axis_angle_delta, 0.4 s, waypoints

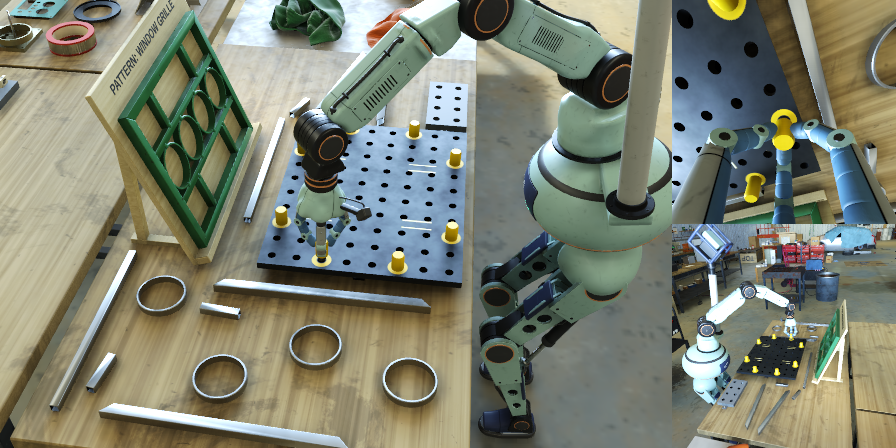R 482 351 84, 1 0 -100, 79 62 1, 18, tips 0 -17 145, 14 8 145, -15 9 145. Base. Camera 292 1416 1098, 11 -74 -67, -99 -14 -1

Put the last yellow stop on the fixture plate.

position: 0.0 0.0 -0.8; rotation: -0.40 -0.74 0.55 0.1; gripper: 2.5; thumb: 0.0 3.0 -2.0; index: -3.5 -2.0 -3.2; middle: 3.6 -2.1 -3.2
base: 0.0 0.0 0.0
